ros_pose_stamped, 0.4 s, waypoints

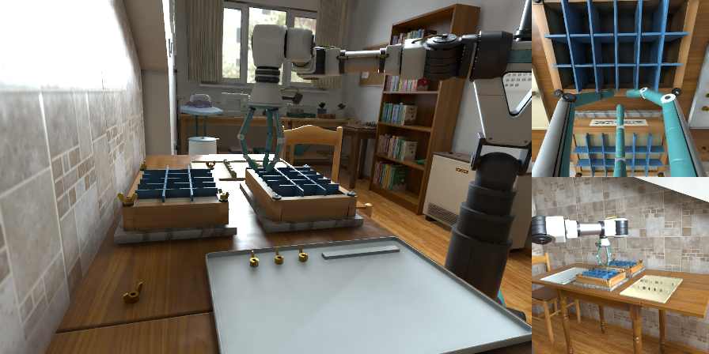R 481 -554 114, 0 -1 -100, 97 24 -1, 26, tips 0 -20 200, 17 10 199, -17 10 200. Base. Camera 1143 -177 288, -85 -47 -26, -49 87 5
pose: {position: {x: 0.4805, y: -0.5537, z: 0.1137}, orientation: {x: 0.615, y: 0.789, z: -0.004, w: 0.000}}
gripper: {position: 0.0263}
thumb: {thumb_x: 0.0000, thumb_y: -0.0198, thumb_z: 0.1995}
index: {index_x: 0.0168, index_y: 0.0099, index_z: 0.1994}
middle: {middle_x: -0.0168, middle_y: 0.0097, middle_z: 0.1996}
base: {forward: 0.0000, left: 0.0000, turn_left: 0.000}

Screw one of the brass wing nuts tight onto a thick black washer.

pose: {position: {x: 0.6058, y: -0.4214, z: 0.1145}, orientation: {x: 0.629, y: 0.777, z: -0.001, w: -0.001}}
gripper: {position: 0.0261}
thumb: {thumb_x: 0.0000, thumb_y: -0.0195, thumb_z: 0.1995}
index: {index_x: 0.0169, index_y: 0.0098, index_z: 0.1994}
middle: {middle_x: -0.0169, middle_y: 0.0097, middle_z: 0.1995}
base: {forward: 0.0001, left: 0.0001, turn_left: 0.000}
